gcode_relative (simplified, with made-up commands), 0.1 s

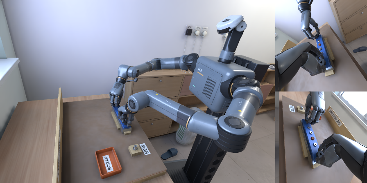R 597 -151 103, 0 0 -100, 60 80 0, 21, tips 18 27 123, 25 65 124, 6 65 125, -13 40 61. L 564 36 102, -1 1 -100, -35 94 1, 21, tips 16 -28 123, 25 -66 124, 6 -65 124, -13 -41 58. Base. Camera 711 678 637, -25 -85 -46, -97 22 12

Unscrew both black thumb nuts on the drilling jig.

T1 G91 G1 X-0.2 Y-0.2 Z0.3 A-0.1 B0.4 C9.5 S6.0
T2 G91 G1 X-0.4 Y-0.1 Z0.0 A0.1 B0.1 C9.6 S5.5
